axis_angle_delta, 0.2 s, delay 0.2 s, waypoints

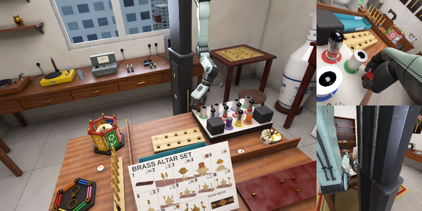R -174 -403 93, 1 1 -100, -99 -16 -1, 26, tips 20 33 149, 31 77 149, 7 78 149, -13 51 68. Base. Camera -710 -1263 818, 22 80 -56, 94 -33 -10

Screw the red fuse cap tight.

position: 0.0 0.0 0.2; rotation: -0.04 0.04 1.00 23.6; gripper: 2.6; thumb: 0.0 0.1 0.0; index: 0.0 0.1 0.0; middle: 0.1 0.0 0.0; ring: 0.0 -0.2 1.1
base: 0.0 0.0 0.0
